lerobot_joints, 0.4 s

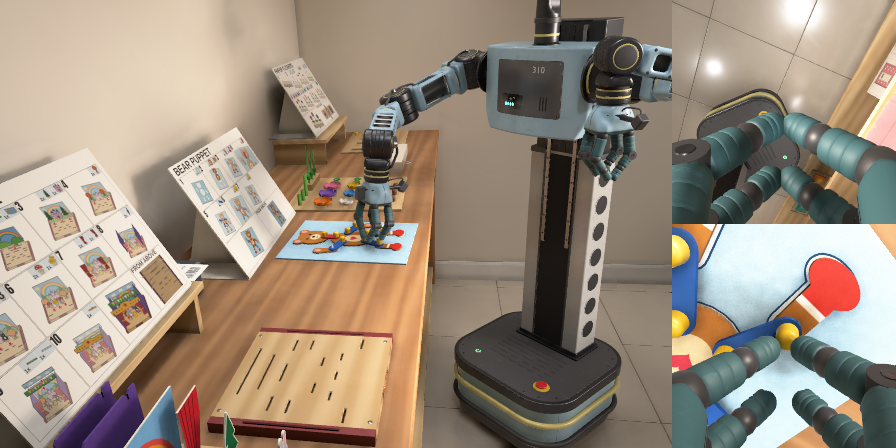R joints 74 10 -80 56 -113 82 141, 598 -65 822, 12 -1 -99, 10 100 0, 5, tips 19 -10 131, 19 12 131, -19 13 131, -19 -13 131. L joints 95 92 -77 128 -79 104 14, 340 354 1004, 0 0 -100, 91 -41 0, 0, tips 19 6 130, 19 -7 130, -19 -8 131, -19 5 131. Torso joints 653. Base. Camera 1359 920 1343, -52 -77 -37, -81 58 -7
{"right_j1.pos": 73.7, "right_j2.pos": 10.2, "right_j3.pos": -80.0, "right_j4.pos": 55.8, "right_j5.pos": -112.7, "right_j6.pos": 82.0, "right_j7.pos": 140.8, "right_grip.pos": 5, "right_thumb_x.pos": 18.7, "right_thumb_y.pos": -9.7, "right_thumb_z.pos": 130.9, "right_index_x.pos": 18.6, "right_index_y.pos": 11.6, "right_index_z.pos": 131.0, "right_middle_x.pos": -18.6, "right_middle_y.pos": 12.7, "right_middle_z.pos": 130.6, "right_ring_x.pos": -18.6, "right_ring_y.pos": -12.7, "right_ring_z.pos": 130.5, "left_j1.pos": 94.6, "left_j2.pos": 92.0, "left_j3.pos": -77.2, "left_j4.pos": 128.3, "left_j5.pos": -79.1, "left_j6.pos": 103.7, "left_j7.pos": 13.7, "left_grip.pos": 0, "left_thumb_x.pos": 18.6, "left_thumb_y.pos": 6.5, "left_thumb_z.pos": 130.1, "left_index_x.pos": 18.6, "left_index_y.pos": -6.9, "left_index_z.pos": 130.4, "left_middle_x.pos": -18.6, "left_middle_y.pos": -8.0, "left_middle_z.pos": 130.5, "left_ring_x.pos": -18.6, "left_ring_y.pos": 5.0, "left_ring_z.pos": 130.6, "t1.pos": 653.0, "forward.pos": 0.0, "left.pos": 0.0, "turn_left.pos": 0.0}

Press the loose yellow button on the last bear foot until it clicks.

{"right_j1.pos": 72.9, "right_j2.pos": 9.9, "right_j3.pos": -80.3, "right_j4.pos": 54.9, "right_j5.pos": -113.0, "right_j6.pos": 80.9, "right_j7.pos": 140.5, "right_grip.pos": 0, "right_thumb_x.pos": 18.7, "right_thumb_y.pos": -4.0, "right_thumb_z.pos": 130.9, "right_index_x.pos": 18.6, "right_index_y.pos": 4.3, "right_index_z.pos": 131.0, "right_middle_x.pos": -18.6, "right_middle_y.pos": 6.5, "right_middle_z.pos": 130.6, "right_ring_x.pos": -18.6, "right_ring_y.pos": -6.5, "right_ring_z.pos": 130.6, "left_j1.pos": 94.6, "left_j2.pos": 91.8, "left_j3.pos": -77.2, "left_j4.pos": 128.2, "left_j5.pos": -79.1, "left_j6.pos": 103.7, "left_j7.pos": 13.8, "left_grip.pos": 0, "left_thumb_x.pos": 18.6, "left_thumb_y.pos": 4.6, "left_thumb_z.pos": 129.6, "left_index_x.pos": 18.6, "left_index_y.pos": -3.2, "left_index_z.pos": 129.0, "left_middle_x.pos": -18.6, "left_middle_y.pos": -4.9, "left_middle_z.pos": 129.4, "left_ring_x.pos": -18.6, "left_ring_y.pos": 1.3, "left_ring_z.pos": 128.5, "t1.pos": 652.9, "forward.pos": 0.2, "left.pos": 0.1, "turn_left.pos": 0.0}
